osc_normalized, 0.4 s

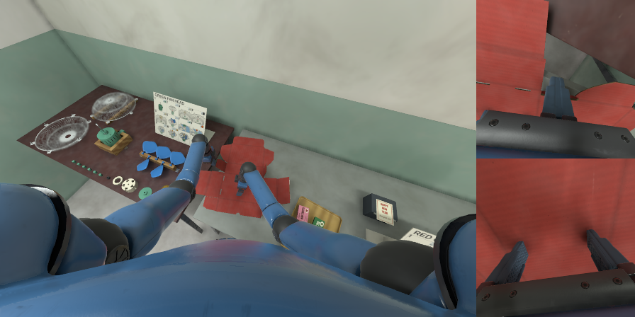R 471 18 17, 1 17 -99, -100 7 0, 94. L 592 191 60, 0 -19 -98, 100 -7 1, 0. Base. Camera 95 4 911, 54 4 -84, 7 -100 0

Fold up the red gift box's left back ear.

[0.000, 0.000, 0.000, 0.000, 0.000, 0.000, -1.00, -0.026, -0.374, 0.011, 0.027, 0.000, 0.000, 1.00, 0.000, 0.000, 0.000]
